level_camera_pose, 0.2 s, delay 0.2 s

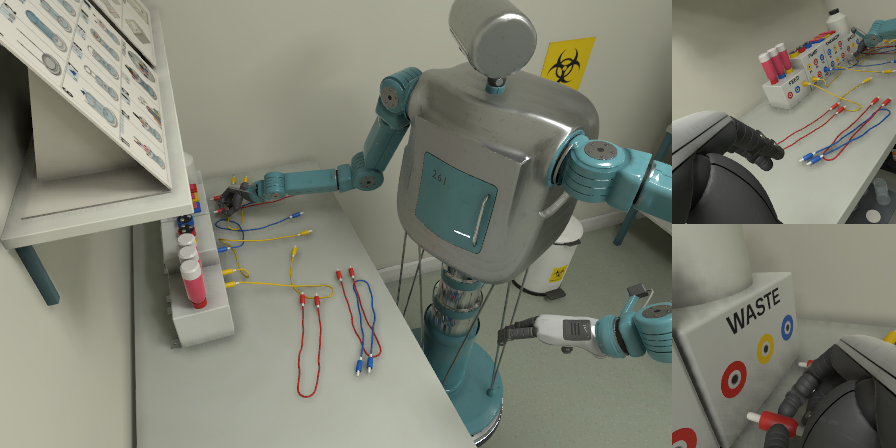R -370 957 1216, -66 67 -34, -45 0 89, 2, tips 18 34 106, 18 57 108, 6 44 69. L 361 727 539, -9 92 37, 98 15 -14, 96, tips 15 12 123, 21 -106 124, 4 -106 125. Base. Camera 978, 0 64 77, 100 0 0
R407739554434567466455500589002t500500500i500500500m500500500 L590682385491592537598515486096t500500500i500500500m500500500 B500500500

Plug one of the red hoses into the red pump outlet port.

R407738554434567466454500589000t500505498i501494497m500500494
